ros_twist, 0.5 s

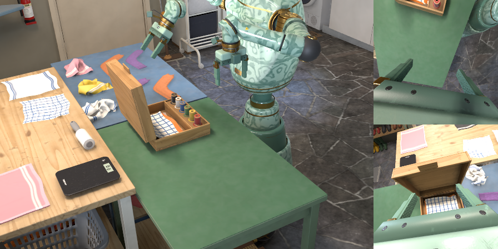R 595 -6 1193, 67 0 -74, 1 -100 0, 97. L 404 349 1159, 0 0 -100, -100 0 0, 109. Base. Camera 1271 1749 1966, -37 -77 -52, -89 46 -5

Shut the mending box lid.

right_twist: {linear: {x: 0.116, y: 0.025, z: 0.004}, angular: {x: 0.00, y: -0.19, z: -0.01}}
right_gripper: {position: 0.100}
left_twist: {linear: {x: 0.000, y: 0.000, z: 0.000}, angular: {x: 0.00, y: 0.00, z: 0.00}}
left_gripper: {position: 0.109}
cmd_vel: {linear: {x: 0.000, y: 0.000}, angular: {z: 0.000}}
